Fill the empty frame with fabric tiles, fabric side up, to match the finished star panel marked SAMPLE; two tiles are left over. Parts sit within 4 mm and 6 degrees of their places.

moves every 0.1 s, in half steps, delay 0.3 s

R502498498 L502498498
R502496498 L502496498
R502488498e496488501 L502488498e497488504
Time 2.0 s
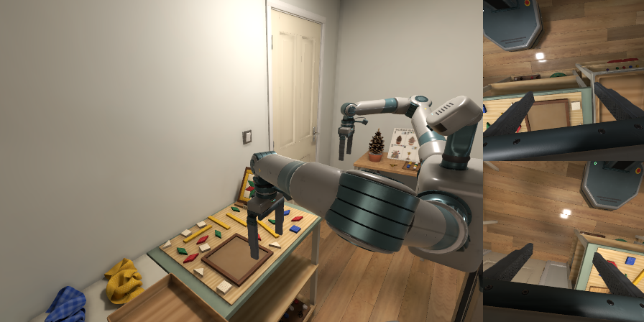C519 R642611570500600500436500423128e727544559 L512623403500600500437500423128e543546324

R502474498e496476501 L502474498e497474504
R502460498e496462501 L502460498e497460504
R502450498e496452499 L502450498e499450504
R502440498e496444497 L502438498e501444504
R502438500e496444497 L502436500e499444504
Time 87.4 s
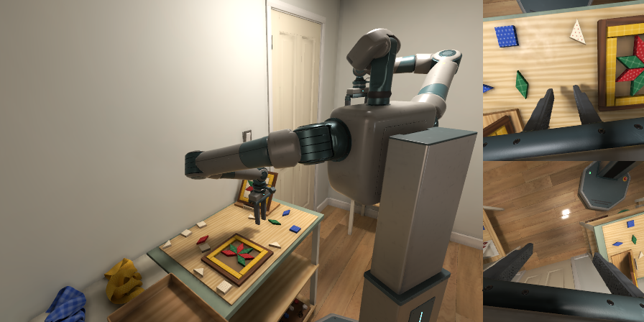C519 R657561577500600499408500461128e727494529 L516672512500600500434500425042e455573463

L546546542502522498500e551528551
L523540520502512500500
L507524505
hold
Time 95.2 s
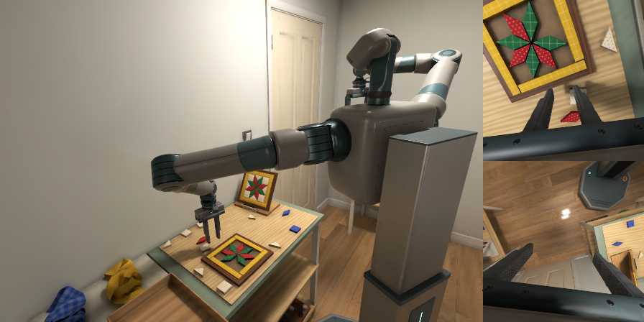C519 R657561577500600499408500461128e727494529 L455675482501600500416501445042e442561411

L471498530500548500500e499496530
L471500530502548500500e500500536
L471502530502546500500e501500535
L471504530502546502500
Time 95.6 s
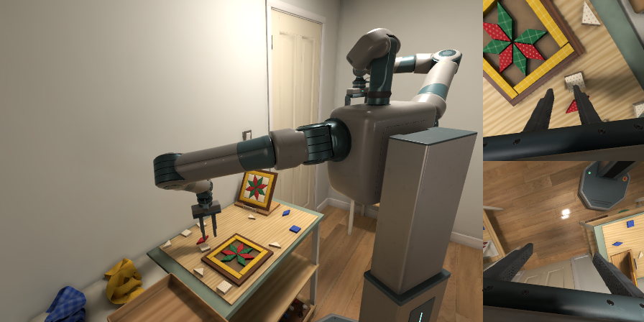C519 R657561577500600499408500461128e727494529 L449675488500600500403500474042e442561417

L471510530500546502500
L471514530500546502500
L474522526500542500500
L478528523500538500500
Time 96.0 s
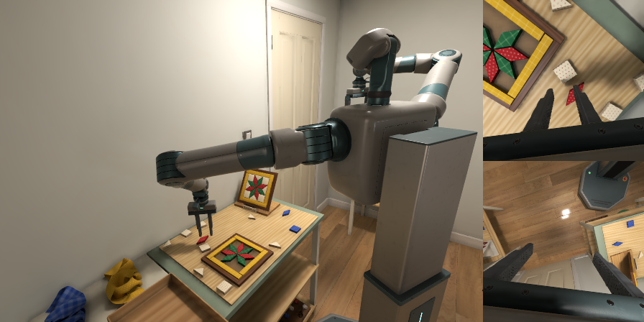C519 R657561577500600499408500461128e727494529 L444675493500600500400500502042e442561423

L486530514500526500500
L492528509502516500500
L498520502
hold
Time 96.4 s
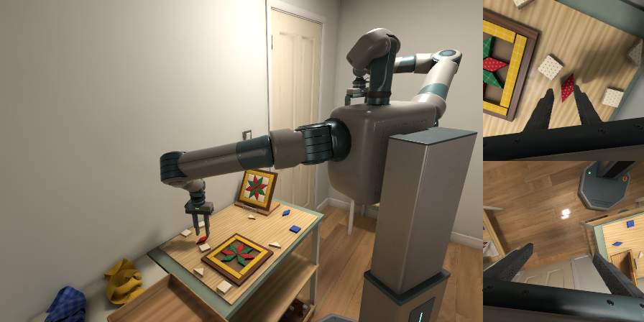C519 R657561577500600499408500461128e727494529 L439679498501600500403501524042e443563427

L500500500
hold
hold
hold
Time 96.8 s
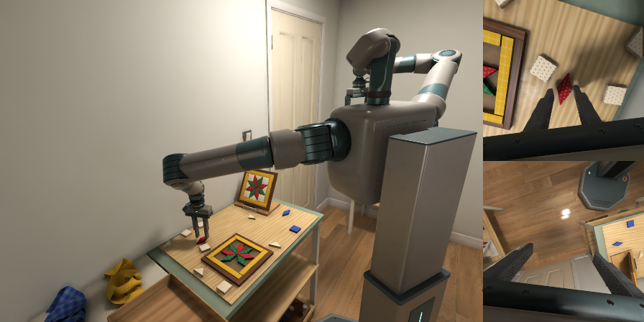C519 R657561577500600499408500461128e727494529 L438683499501600500405501531042e444566429

hold
L502510498500500502500
L500520500
L500522500
L500514500
L500506498
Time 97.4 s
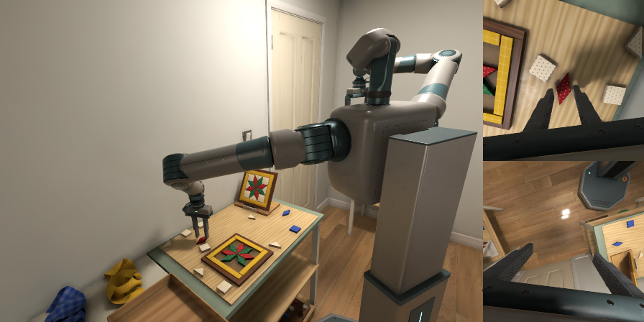C519 R657561577500600499408500461128e727494529 L438683499500600500405500531042e444566429

hold
hold
L500498498500500500460
L500498498500500500460
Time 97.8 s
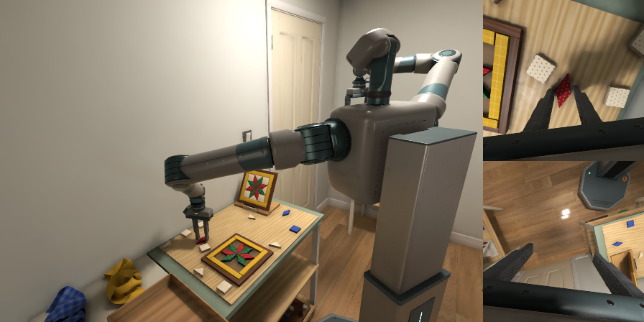C519 R657561577500600499408500461128e727494529 L438687499500600500405500531042e444568431

L500498498500500500460
L502498498
L502496498
L502484498
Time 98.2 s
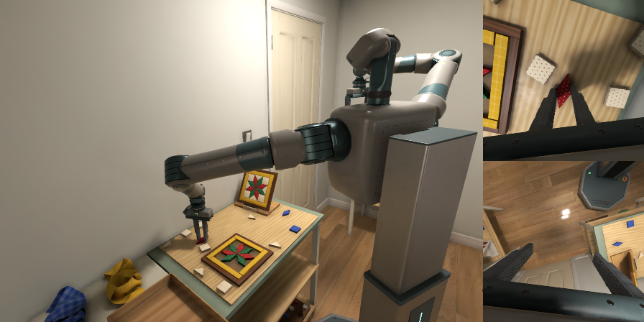C519 R657561577500600499408500461128e727494529 L438687499500600500405500531030e444568431

L503468496
L517448482500496500500e492468474
L536436463500490500500
L561444437500484500500
L578458417500480498500
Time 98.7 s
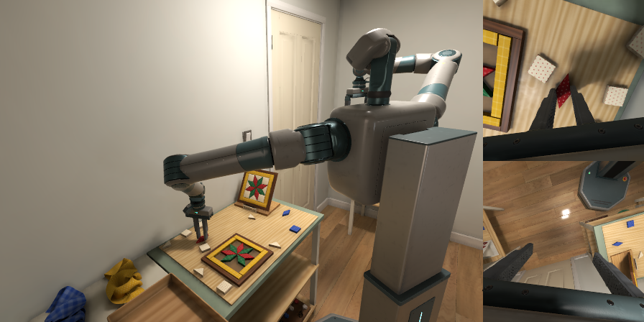C519 R657561577500600499408500461128e727494529 L438684499500600500405500531030e444567430

L590476407498478498500
L595486404498478498500
L597494402498476498500
L597498402500476498500
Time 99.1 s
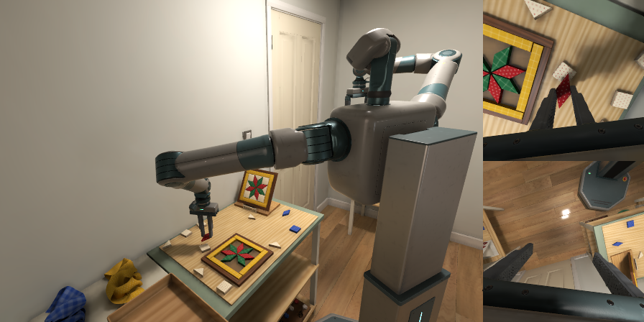C519 R657561577500600499408500461128e727494529 L450675486499600501402499520030e442560415

L597502402500476498500
L594506406500478500500
L582516416498480500500e505504470
L568526430498484498500e502504486
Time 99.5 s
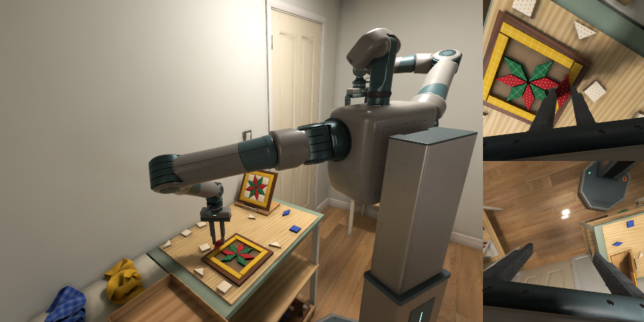C519 R657561577500600499408500461128e727494529 L464674472499600500400499508030e443560406

L544532454500488498500e502510500
L525530474
L512520488
hold
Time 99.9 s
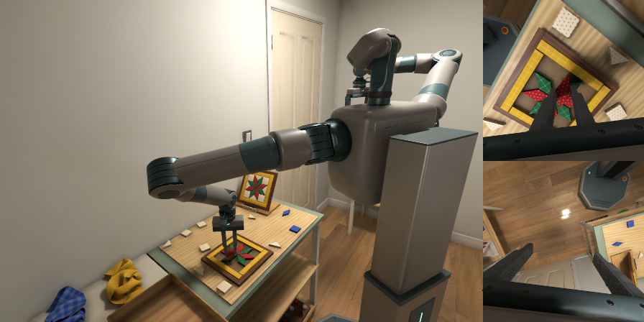C519 R657561577500600499408500461128e727494529 L478678458500600500400500496030e444560399

hold
hold
L500500500
L500504500
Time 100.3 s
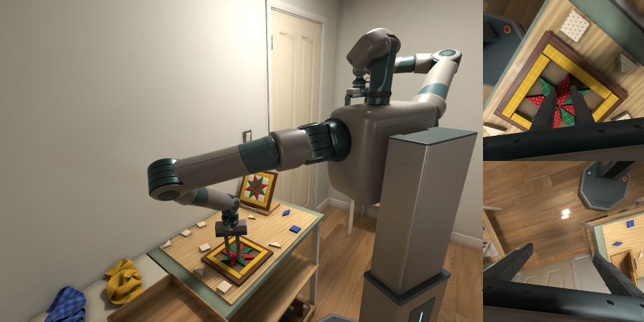C519 R657561577500600499408500461128e727494529 L480681456500600500400500494030e444561399

L500512500
L500516500
L500514498
L500508498500500500510
L502502498500500500508
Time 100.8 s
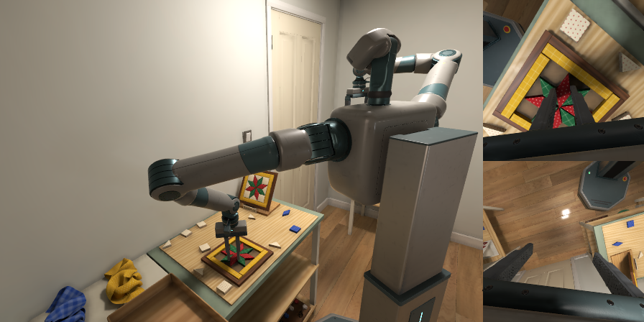C519 R657561577500600499408500461128e727494529 L480682456500600500400500494030e444562400

L502498500
L504484503
L505466509500498500504
L510450538500494500500
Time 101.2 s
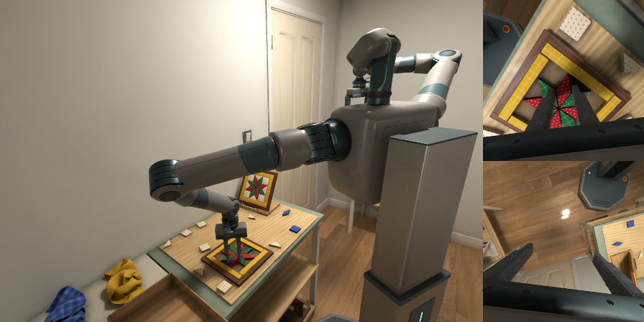C519 R657561577500600499408500461128e727494529 L480684456500600500400500494038e444563401

L518442574500490500500
L528450606500488500500
L533462625500484500500e495516619
L533478633498482500500e500522636
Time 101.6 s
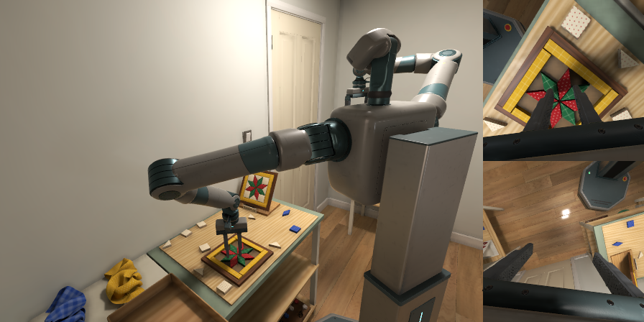C519 R657561577500600499408500461128e727494529 L480678460500600500400500492042e444562400

L535488637500482500500e508522641
L535494637500482500500e516524640
L537496638502482500500e522520637
L537498638502482500500
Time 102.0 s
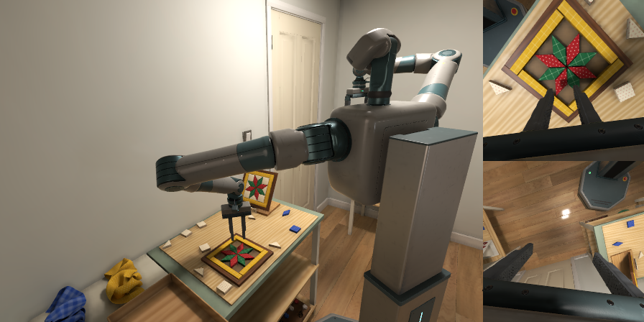C519 R657561578500600499408500461128e727494529 L486672484500600499402500482042e443565423

L534498639502482500500
L535500637500482500500
L535502637500482500500
L535510635502482500500
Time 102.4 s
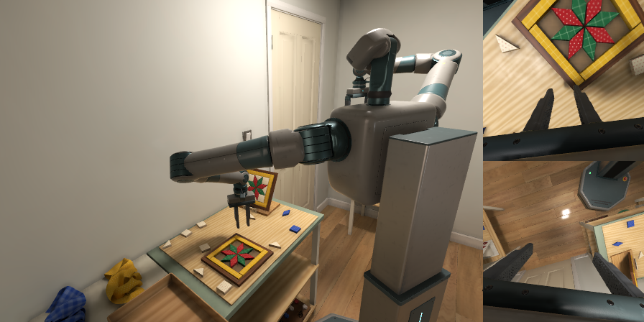C519 R657561577500600499408500461128e727494529 L491672505500600500404500473042e446567440

L533520633502484502500e564524618
L530536616502486500500
L525544595502488500500
L517546559502492500500
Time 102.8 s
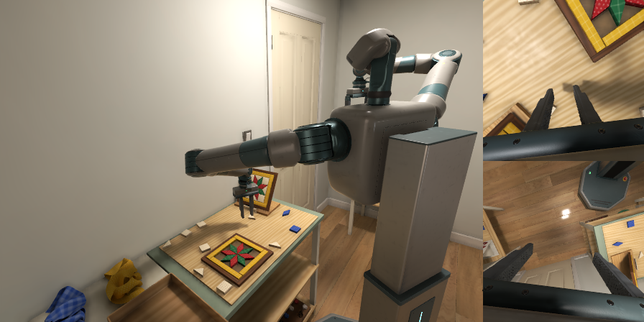C519 R657561577500600499408500461128e727494529 L497673529500600499407500463042e454571461

L507538532
L500524510
hold
hold
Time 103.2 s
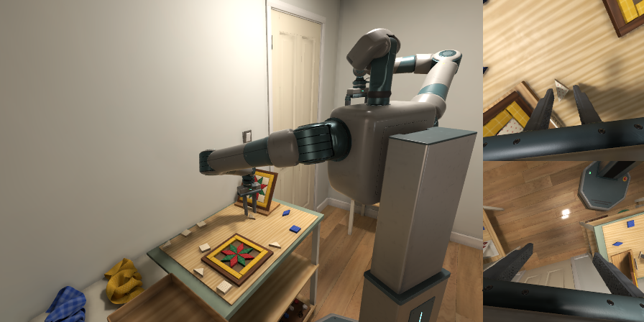C519 R657561578500600499408500461128e727494528 L502681544500600499410500457042e464577476

hold
hold
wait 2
L499498496
hold
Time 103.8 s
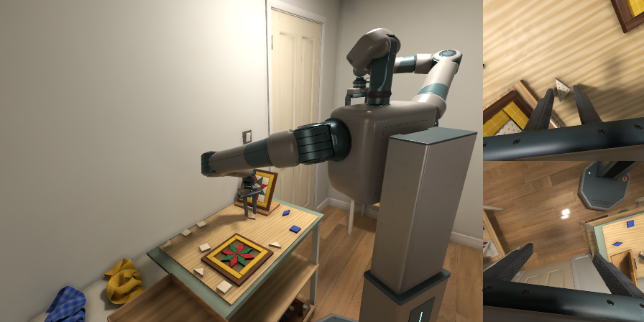C519 R657561577500600499408500461128e727494528 L501683545500600500410500456042e465579477

hold
hold
L498510498
L498520500
L498522500
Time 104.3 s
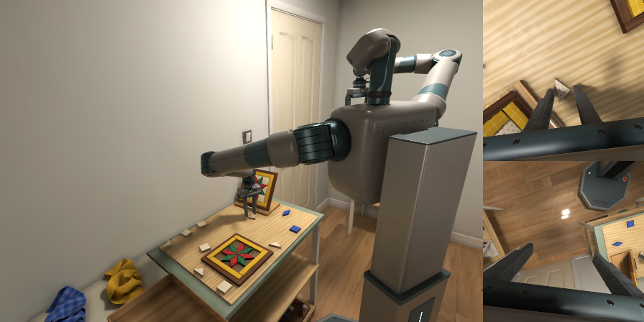C519 R657561577500600499408500461128e727494528 L501683545500600500410500456042e465579477

L498514498
L500506498
hold
hold
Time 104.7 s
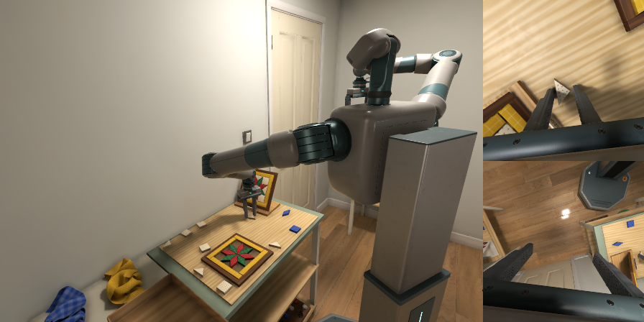C519 R657561577500600499408500461128e727494528 L501686545500600499410500457042e466580477

L500498498502498500460
L498498498500498500460
L498498498500500500460
hold
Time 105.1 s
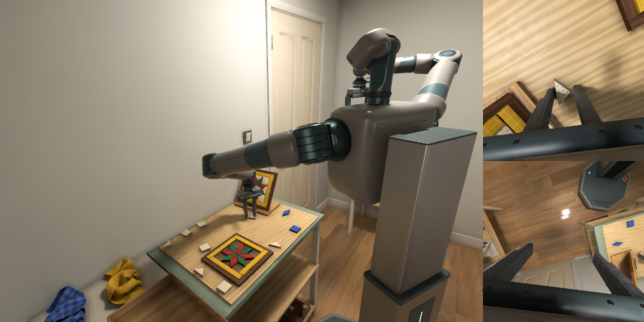C519 R657561577500600499408500461128e727494528 L501687545500600500410500456040e466581477

L500496498
L500484498
L499470494
L498450477500496500500
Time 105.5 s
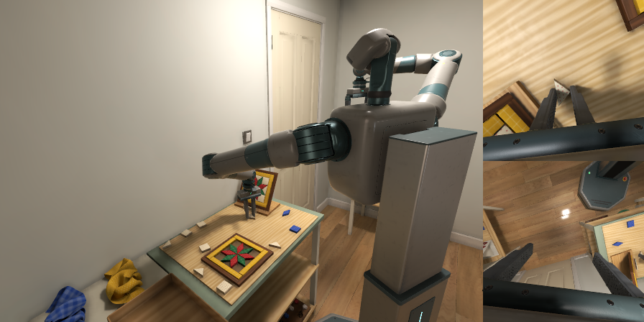C519 R657561577500600499408500461128e727494528 L501687545500600500410500456029e466581477

L496436451500492500500e463460466
L493440420500486500500
L487454393500482500500
L486474374498480500500
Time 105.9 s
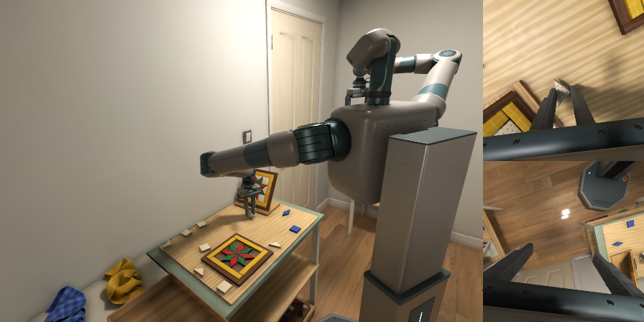C519 R657561578500600499408500461128e727494528 L501680542500600500411500455029e463577474

L485484370498480498500
L487492368498480498500e457490402
L487498366498478500500e461490401
L487500366498478500500e466490397
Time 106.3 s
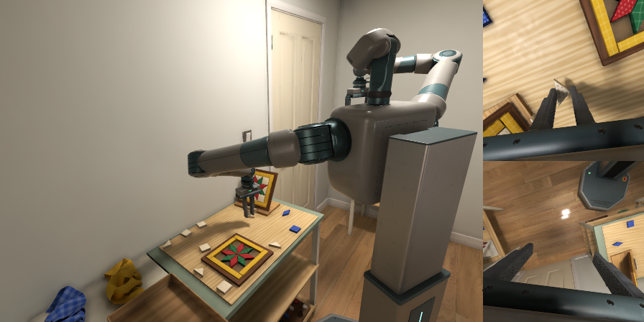C519 R657561577500600499408500461128e727494528 L499674526499600500416500446029e455573464

L487500366498478500500e471492394
L487502368500478500500e475492391
L486510372500480500500e481494394
L488520389500482500500e488498409
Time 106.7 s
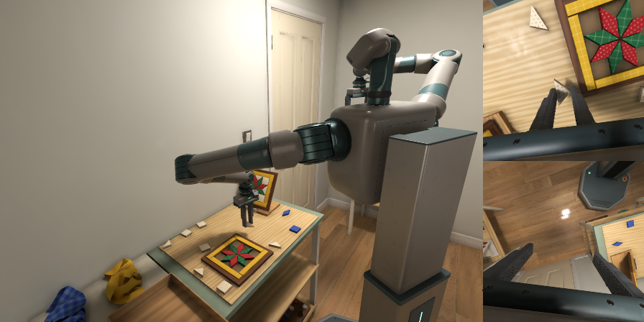C519 R657561577500600499408500461128e727494529 L496673501500600500424500435029e447571441

L490530409498486500500e495504432
L495532442e498508461
L497530469e501510484
L500520486500498500500e503510496
